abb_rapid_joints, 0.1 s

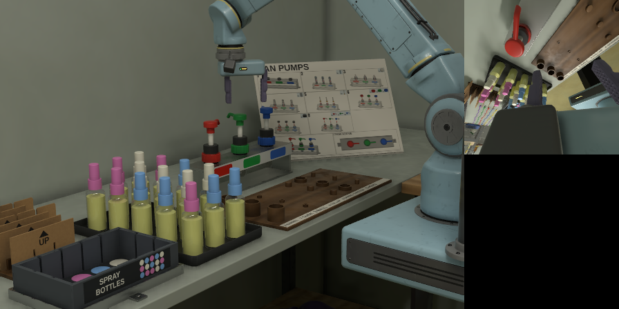R joints 2 37 5 80 -24 74 18, 641 12 1021, 0 1 -100, -58 -82 -1, 72. Torso joints 517. Base. Camera -596 1309 1298, 67 -71 -22, -73 -69 -2
MoveAbsJ [2.1,37.3,5.1,80.1,-23.6,73.9,18.0], vmax, fine, tool0;
g_MoveTo 72.0;
Set_torso [516.6];
Set_base [0.0,0.0,0.0];

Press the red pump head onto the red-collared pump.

MoveAbsJ [3.3,34.3,5.1,84.4,-23.0,72.5,17.3], vmax, fine, tool0;
Set_base [0.0,0.1,0.0];
